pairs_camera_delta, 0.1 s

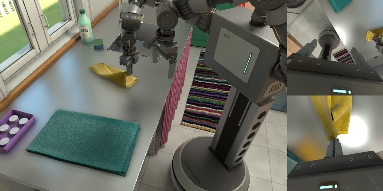R -73 -125 1221, -1 74 67, 53 -57 63, 4. L 76 -112 899, -1 74 67, -46 -60 66, 110. Camera 821, 1 -74 -67

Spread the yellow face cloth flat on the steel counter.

R: position x=+1 y=-3 z=+0 rotation rx=+0.3 ry=+0.1 rz=-0.2 grip=-4 | L: position x=-1 y=+1 z=+0
